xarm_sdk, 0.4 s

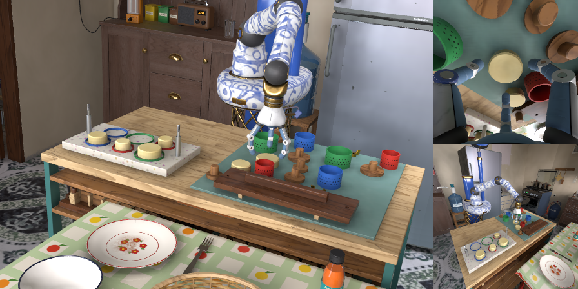R 555 285 63, -1 -1 -100, 97 26 -1, 86, tips 0 -51 147, 44 25 146, -44 26 146. Base. Camera 2033 784 698, -84 -39 -38, -44 90 6
arm.set_servo_cartesian([555.0, 285.4, 63.5, -179.5, 0.3, 105.0])
arm.set_gripper_position(515)
arm.move_thumb(0.0, -51.0, 146.6)
arm.move_index(44.5, 25.4, 146.4)
arm.move_middle(-43.9, 25.7, 146.0)
base.move(0.0, 0.0, 0.0)

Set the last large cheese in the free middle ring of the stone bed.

arm.set_servo_cartesian([554.2, 286.2, 58.3, -179.6, 0.2, 105.1])
arm.set_gripper_position(518)
arm.move_thumb(0.0, -51.3, 146.6)
arm.move_index(44.7, 25.7, 146.5)
arm.move_middle(-44.1, 25.9, 146.1)
